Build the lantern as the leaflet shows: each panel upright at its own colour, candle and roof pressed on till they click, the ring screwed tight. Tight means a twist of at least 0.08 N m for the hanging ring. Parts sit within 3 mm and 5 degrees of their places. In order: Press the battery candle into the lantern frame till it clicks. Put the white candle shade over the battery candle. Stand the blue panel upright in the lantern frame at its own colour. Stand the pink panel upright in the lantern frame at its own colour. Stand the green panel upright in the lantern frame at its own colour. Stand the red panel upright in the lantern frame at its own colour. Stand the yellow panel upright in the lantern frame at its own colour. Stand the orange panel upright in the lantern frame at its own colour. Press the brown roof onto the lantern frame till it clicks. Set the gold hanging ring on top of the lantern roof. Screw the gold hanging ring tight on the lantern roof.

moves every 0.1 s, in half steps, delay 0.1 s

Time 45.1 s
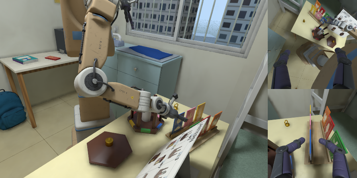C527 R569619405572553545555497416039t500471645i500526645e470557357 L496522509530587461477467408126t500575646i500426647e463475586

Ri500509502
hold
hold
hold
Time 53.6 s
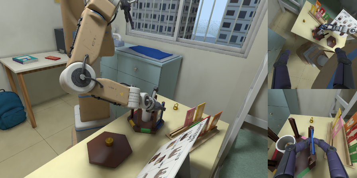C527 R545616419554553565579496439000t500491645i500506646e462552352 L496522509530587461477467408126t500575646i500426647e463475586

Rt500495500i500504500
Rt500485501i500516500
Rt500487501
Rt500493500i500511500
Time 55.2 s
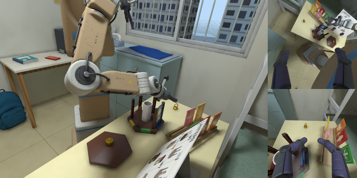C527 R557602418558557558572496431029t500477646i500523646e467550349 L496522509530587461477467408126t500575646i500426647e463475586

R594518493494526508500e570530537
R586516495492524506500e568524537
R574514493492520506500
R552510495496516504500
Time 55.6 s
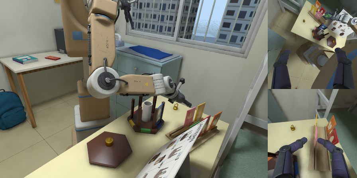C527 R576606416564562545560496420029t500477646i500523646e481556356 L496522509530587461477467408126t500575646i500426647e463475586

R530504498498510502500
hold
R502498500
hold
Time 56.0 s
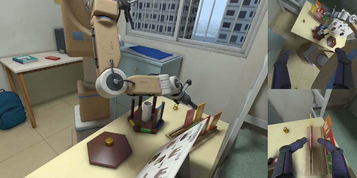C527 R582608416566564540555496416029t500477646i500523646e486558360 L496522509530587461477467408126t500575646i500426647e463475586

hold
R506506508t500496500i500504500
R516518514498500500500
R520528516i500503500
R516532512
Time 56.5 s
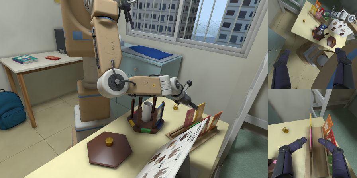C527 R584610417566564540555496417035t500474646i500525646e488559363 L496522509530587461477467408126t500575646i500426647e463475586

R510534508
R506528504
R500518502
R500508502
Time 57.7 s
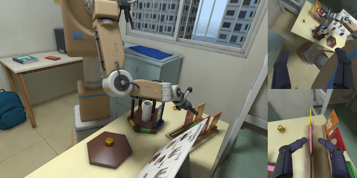C527 R588619419566564540555495417030t500477646i500523646e491562368 L496522509530587461477467408126t500575646i500426647e463475586

Rt500504500i500496500
Rt500504500i500496500
Rt500504500i500496500
Rt500504500i500496500
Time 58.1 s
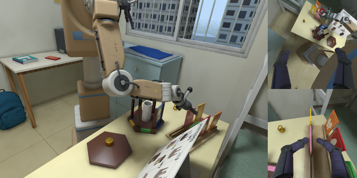C527 R588619419566564540555495416021t500481646i500519646e491562368 L496522509530587461477467408126t500575646i500426647e463475586

Rt500504500i500496500
Rt500504500i500496500
Rt500504500i500496500
Rt500504500i500496500
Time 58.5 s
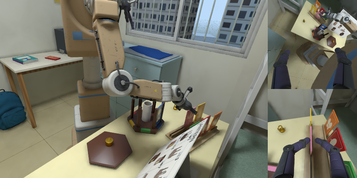C527 R588619419566564540555495417012t500486646i500514646e491562368 L496522509530587461477467408126t500575646i500426647e463475586

Rt500504500i500496500
Rt500504500i500495500
Rt500504500i500495500
Rt500504500i500495500
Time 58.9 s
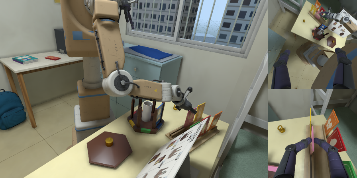C527 R588619419566564540555495416003t500491646i500510647e491562368 L496522509530587461477467408126t500575646i500426647e463475586

Rt500504498i500493497
Rt500514492i500479488
Rt500522486i500467478
Rt500524485i500466476
R498494500i500465477
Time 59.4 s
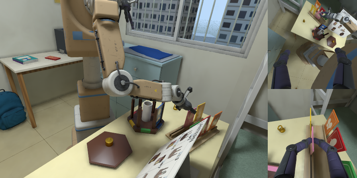C527 R588619419566564539555495417000t500493645i500507646e491562368 L496522509530587461477467408126t500575646i500426647e463475586

R498480500
R498464500
R494438498500498500500
R488418492500496500500
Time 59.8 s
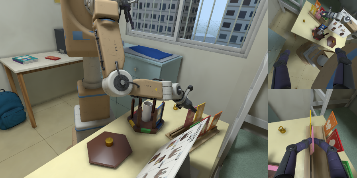C527 R587614419565564540555495416000t500494645i500507646e490560366 L496522509530587461477467408126t500575646i500426647e463475586

R474410476500494500500
R460408464500490500500e493456430
R454408460500486500500e493444424
R452408460502486500500e493436426
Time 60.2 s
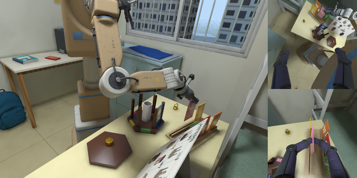C527 R583598415564564542558495419000t500494645i500507646e489555356 L496522509530587461477467409126t500575646i500426647e463475586

R450410463502484500500
R448414467500482500500
R454426476500476502500
R460440484500472502500
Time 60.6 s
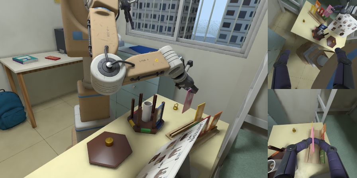C527 R573580406560564549566495425000t500494645i500507646e486542342 L496522509530587461477467409126t500575646i500426647e463475586

R468454492502466500500
R474464498502462500500
R476470500502462500500
R476474504500462500500
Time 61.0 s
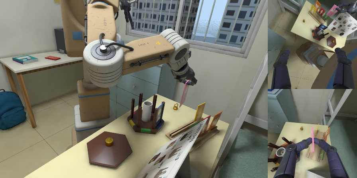C527 R566570404545564563583495445000t500494645i500507646e487531335 L496522509530587461477467408126t500575646i500426647e463475586

R476478508500460500500
R478482512500462502500
R480488514502462502500
R480490518502462500500
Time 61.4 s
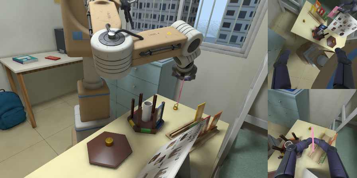C527 R561567406529564571594495466000t500494645i500507646e492525334 L496522509530587461477467408126t500575646i500426647e463475586

R480494524502462500500
R480498528500462500500
R478506536500464500500e554462513
R476516544500466500500e552504527
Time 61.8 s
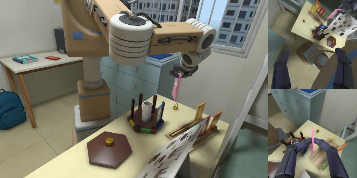C527 R557566411508563577600496493000t500494645i500508646e502516334 L496522509530587461477467408126t500575646i500426647e463475586

R475526558502466500500
R473534572502462500500
R473538580500462500500e567548569
R475542580500464500500e569526569
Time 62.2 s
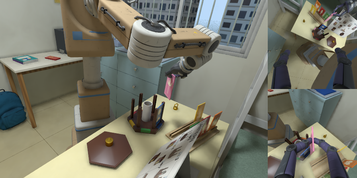C527 R552572422488562577598496518000t500494645i500508646e513522342 L496522509530587461477467408126t500575646i500426647e463475586

R481534564500474500500e553514557
R488522542498484498500t500522487i500465476e536510540
R490510520498492498500e518506522
Re510500510
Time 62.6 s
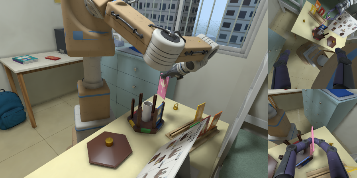C527 R549579435473562573593496538000t500494645i500508646e523526353 L496522509530587461477467408126t500575646i500426647e463475586

R496498502
hold
R498496502
hold
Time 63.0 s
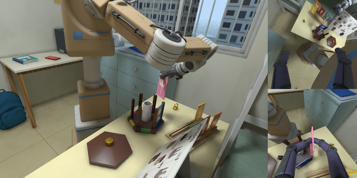C527 R548580436472563573592496539000t500494645i500507646e524526354 L496522509530587461477467408126t500575646i500426647e463475586

R496498500502500500500
R496502496508500502500
R496504494514502504500
R498504492516502506500
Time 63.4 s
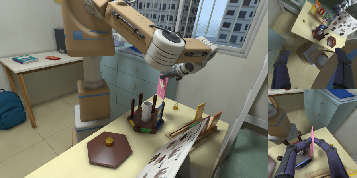C527 R548581435471560575592496539000t500494645i500507646e524526354 L496522509530587461477467408126t500575646i500426647e463475586

R496506492514502504500
R496510498508502502500
R498510500
R498506498
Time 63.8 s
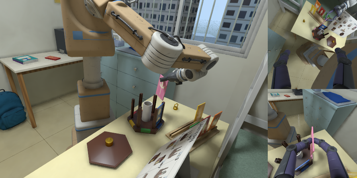C527 R548583434471553580593495537000t500494645i500507646e522528353 L496522509530587461477467408126t500575646i500426647e463475586

R498502498
R496504502496500498500
R494506506494500496500
R494502506
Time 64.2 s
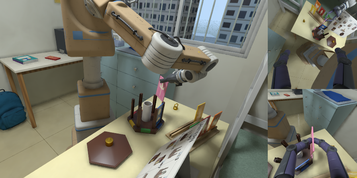C527 R548584434471554579593495537000t500494645i500507646e522528354 L496522509530587461477467408126t500575646i500426647e463475586

hold
hold
R496512504496500498500
R494530508494500498500
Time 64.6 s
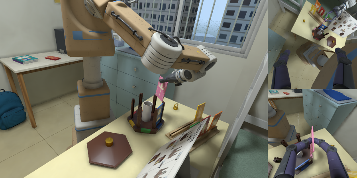C527 R548585435472555579593495537000t500494645i500508646e522528353 L496522509530587461477467408126t500575646i500426647e463475586

R492558508494500498500
R490588510494500500500
R494598508t500523487i500467478
R492600506
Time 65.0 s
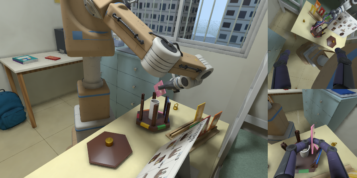C527 R548598435473558577593495537000t500494644i500506644e523532357 L496522509530587461477467408126t500575646i500426647e463475586

R494586506
R494568504
R496542500
R498520498
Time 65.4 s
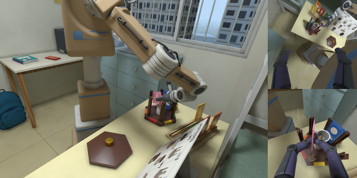C527 R547614436472558577593495537000t500495644i500506645e525539367 L496522509530587461477467408126t500575646i500426647e463475586

R498506500
hold
hold
hold
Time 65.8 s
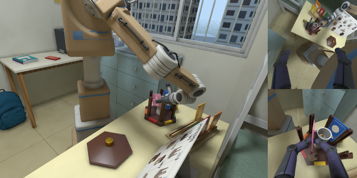C527 R547616436473558577593495537000t500494645i500507645e525540369 L496522509530587461477467408126t500575646i500426647e463475586

R498488502
R498478504
R498462504t500524485
R498446504
